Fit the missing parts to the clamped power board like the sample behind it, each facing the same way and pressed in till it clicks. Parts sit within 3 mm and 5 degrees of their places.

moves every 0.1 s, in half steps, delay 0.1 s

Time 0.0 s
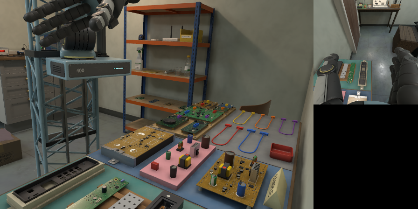C515 R451494375458550424415507552152t500408676i530590678m500590678r470590678e429377491

hold
Ri500503499r500503499
Ri500513494r500513494
Ri500520490r500520490
Ri500528482r500528482
Ri500522485r500522485
Ri500515489r500515489
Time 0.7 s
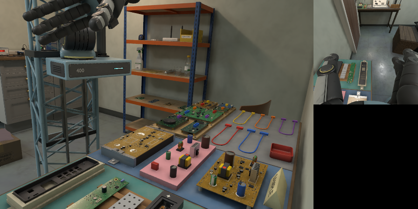C515 R451494375458550424415507552152t500407676i530617663m500590678r470617663e429377491

Ri500508494r500508494
hold
hold
R506504503502494500500t500504500m500497500
R519510508504486502500t500505500m500495500
R538522516510472503500
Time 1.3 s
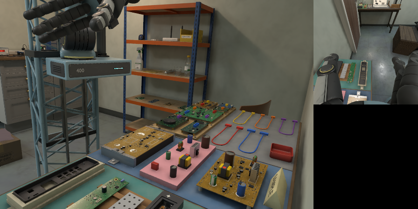C515 R452495376460550423413506549152t500409676i530624658m500588678r470624658e429377492

R559536526517456504500t500504500m500496500
R572544533520444504500t500504500m500496500
R580550536525438506500m500496500
R584552536525436508500m500500499
R588552533525436508500t500510503i500499501m500482504r500499501
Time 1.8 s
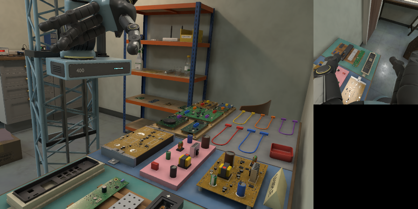C515 R470506383493562422400496507142t500416676i530624658m500581679r470624658e426376495

R588554535525436506500t500499500i500501499m500499500r500501499
R588552533523436506500t500504501m500493502
R581550530519440506500t500515502i500498502m500477501r500498502
R573544527517446504500t500499498i500502498m500505498r500502498
R565540524516450502500t500496498
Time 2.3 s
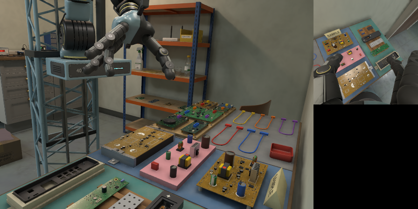C515 R493520392526576441412493452116t500424679i530622659m500564681r470622659e428378488

R559534522512456501500
R552530519510462499500
R550526515508464499500i500503497r500503497
R544522514508468499500
R535518511506474497500m500501500
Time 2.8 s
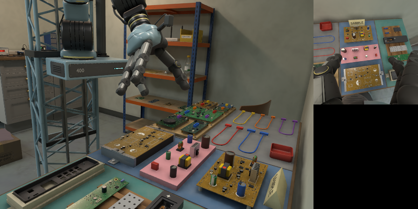C515 R508529398543582461436498423138t500418676i530622659m500580678r470622659e423383472

R521512506504484498500
Ri500504496
R504500500500498498500
hold
R498500498
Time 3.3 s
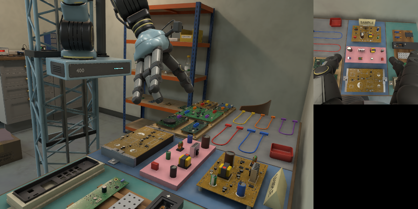C515 R512531399547582467444500417140t500417676i530622659m500581678r470622659e420386466

Rt500501500i500503498m500499500r500503497
R506500503t500505500m500496500
R513500505t500508500m500492500
R523502510t500511500m500490500r500503497
R534506515t500509500m500489500
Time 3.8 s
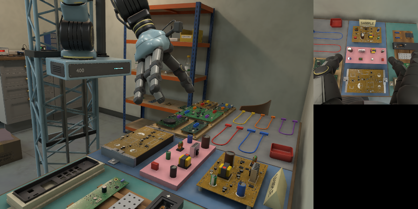C515 R514531399548582468444500417129t500422676i530624657m500575678r470622660e422386466

R546512519498498502500t500507500m500489500
R557520524t500505500m500489500
R561532526498500502500t500506500m500489500
R559542524496500502500t500507500m500488500
R555552523t500508500m500488500
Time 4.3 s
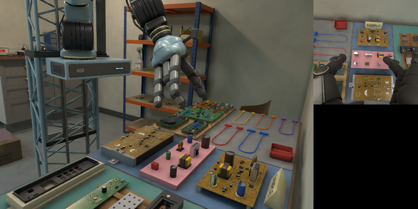C515 R527537405547582467444498417103t500432676i530625657m500559678r470621660e437389465

R546562521496498502500t500509500m500488500
R536566517t500509500m500488500
R527566511t500509500m500488500
R515560507t500509500m500488500
R506550503t500509500m500488500
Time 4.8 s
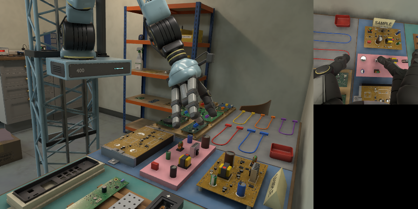C515 R538553409546582466445496416075t500443676i530625657m500541678r470621660e448400454

R502536504t500509500m500489500
R502524502t500510500m500495500
R500514500t500511500m500496500
Rt500512500
Rt500512500
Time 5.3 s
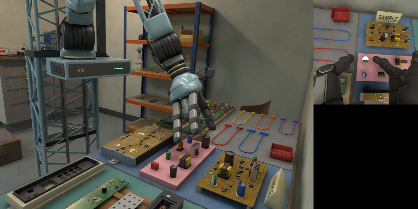C515 R538561409546582466445496416050t500457676i530625657m500530678r470621660e449405448

Rt500502499m500497499
Rt500512497i500496503m500480494r500502499
Rt500503499i500501500m500499500r500504496
Rt500505500m500504501
Ri500502498m500510503
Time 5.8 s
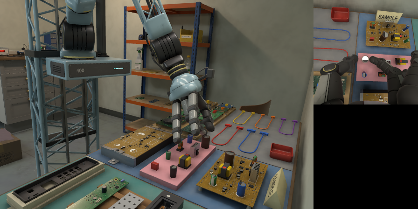C515 R538561409546582466445496416029t500468675i530623658m500520676r470623659e449405448

hold
hold
R500506500498500500500
R502512500t500501500m500498500
R502518498t500504500m500497500
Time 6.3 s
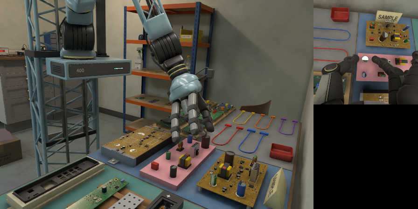C515 R538562409546582465445495416036t500469676i530624657m500528678r470625656e449406447

R500520498t500502500i500499501m500496499r500499501
R500518500t500500501i500501500m500499500r500500501
R500514500t500502500m500497500
R500508500t500504500m500496500
R500504500t500505500i500499501m500496500
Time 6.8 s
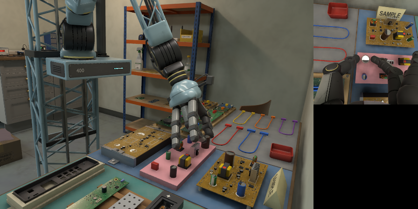C515 R538566409546582465445495416030t500471676i530626656m500524678r470625657e450410444

Rt500505500m500496500r500501499
Rt500505500m500496500
Rt500501500m500499500
Rt500504499i500499501m500494498r500501499
Rt500508497i500495504m500487495r500497502
R500490500t500511496i500491508m500482493r500493506
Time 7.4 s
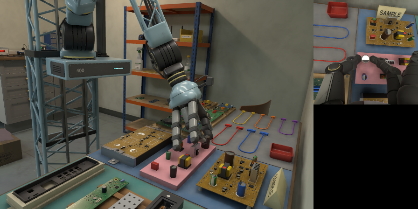C515 R538566409546582465445495416022t500476676i530624657m500521678r470622659e450410443

R498480500m500484494r500491507
R486468505500512500500t500512496i500492506m500483494r500493505
R471462509500526500500i500492506m500484494r500494504
R453466515500544500500i500492506r500494504
R438476518500560502500i500492505r500493504
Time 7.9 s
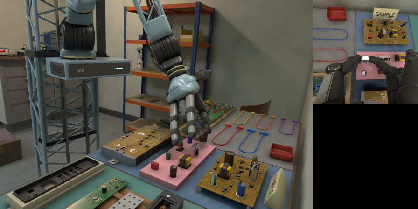C515 R534560410541582460435495424019t500477676i530612667m500519677r470611668e451402454

R430486521498568502500
R428490521498570502500t500511496i500498501r500495503e529480553
R426494520500570502500i500496502r500494503
R428498519500570502500i500495503
R430500521500570502500
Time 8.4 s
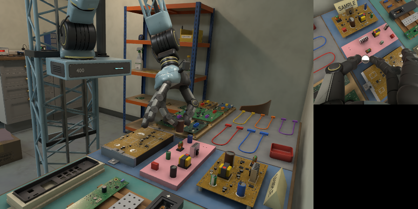C515 R515556415511582444403496475019t500477676i530605672m500519677r470602673e457396467

R430502519500570502500i500496502r500496502
R427506515500570502500
R431510515500568504500
R441512514500558504500i500498501r500497501
R453514511502546502500
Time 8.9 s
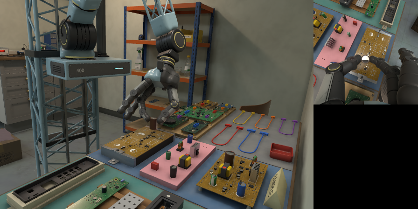C515 R496557420476582448407495536019t500477676i530599675m500519677r470597676e461398467

R467516507500532502500
R480514502500520502500
R492510501
hold
R498500502500500500500
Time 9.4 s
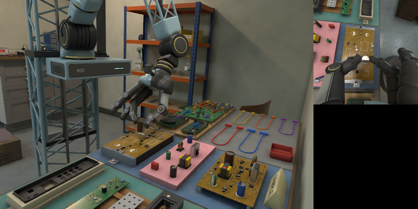C515 R489561422465582454416495554019t500477676i530598675m500519677r470595676e463401464

R500500502
hold
hold
R500502500500498500500
R500506502
R500508502500498500500
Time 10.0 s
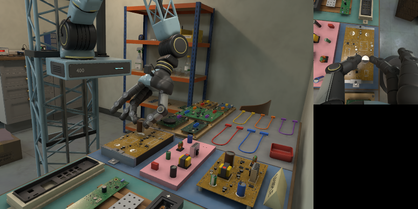C515 R489561422465582454416495554019t500477676i530598675m500519677r470595676e463401464

R500506500
R500506500
R500506500
R500506500
R500506500
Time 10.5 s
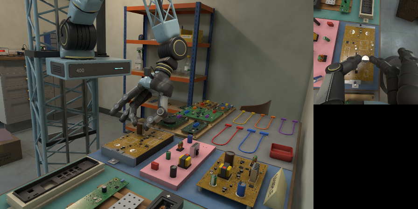C515 R489563422466582454416495553019t500477676i530598675m500519677r470595676e464402463

hold
hold
R500506500t500514495m500480492r500501499
R500508500t500522491i500501499m500469485r500502499
R500512500t500524489i500500499m500464482
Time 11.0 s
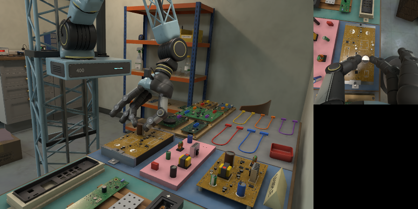C515 R490563422466582454416495553019t500477675i530598675m500519677r470595676e465403463

R500514500i500499500r500501500
R498516500i500497501r500499501
R498520500t500523490
hold
hold
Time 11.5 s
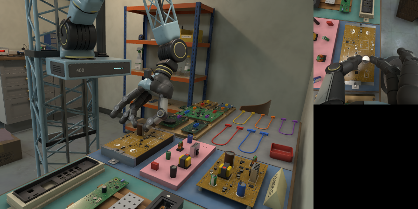C515 R490564422466581453416495553018t500478674i530595676m500519677r470595676e465403463

R500514500
R500506500
R498500502
R500496502
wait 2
R500498500t500518493m500472487
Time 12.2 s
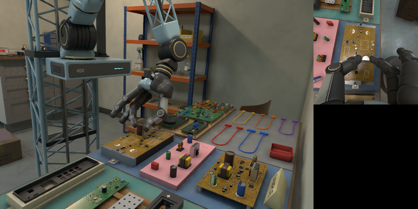C515 R489564422466582454416495553018t500478675i530595676m500519677r470595676e465403463

Rt500506498m500490497
Rt500499500m500500501
R500496502m500501500
R500490500t500499500
R500480498m500500499
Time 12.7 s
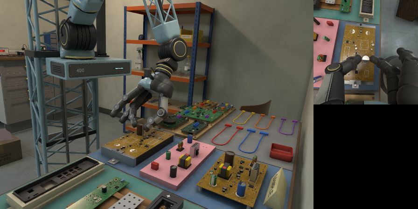C515 R490563422466582454415495553023t500476675i530595676m500522678r470595676e464402464

R505466491502500498500t500498499m500501499
R514458482504500496500t500499499m500500499
R532468457511502493500t500495500i500511494m500506500r500511494
R547484431517502490500t500495501i500517491m500506501r500517491
R558498416521502488500t500495501i500517490m500506501r500519489
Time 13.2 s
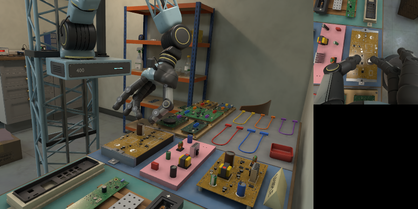C515 R496555414469587460416495554029t500473675i530603672m500525677r470604672e456399462

R560500414521502486500i500516489r500515489
R562504413521502486500i500514490
R560508414521502486500r500506495
R560514416521502486500i500507495
R556518420519500486500
